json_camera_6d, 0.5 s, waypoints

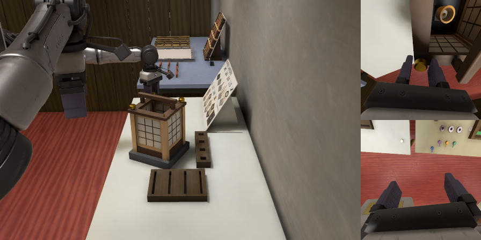R -204 -39 667, 1 89 45, 24 43 -87, 94. L -130 -129 1551, 1 89 45, -62 36 -70, 35. Base. Camera 854, -2 -89 -45
{"right": {"position": [-0.204, -0.039, 0.667], "rotation": [0.971, -0.119, 0.207, 0.238, 0.434, -0.869], "gripper": 0.094}, "left": {"position": [-0.130, -0.129, 1.551], "rotation": [0.787, 0.272, -0.553, -0.616, 0.362, -0.699], "gripper": 0.035}, "base": [0.000, 0.000, 0.000]}

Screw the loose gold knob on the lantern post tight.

{"right": {"position": [-0.204, -0.039, 0.667], "rotation": [0.971, -0.119, 0.207, 0.238, 0.434, -0.869], "gripper": 0.094}, "left": {"position": [-0.130, -0.129, 1.551], "rotation": [0.788, 0.273, -0.552, -0.616, 0.363, -0.699], "gripper": 0.014}, "base": [0.000, 0.000, 0.000]}
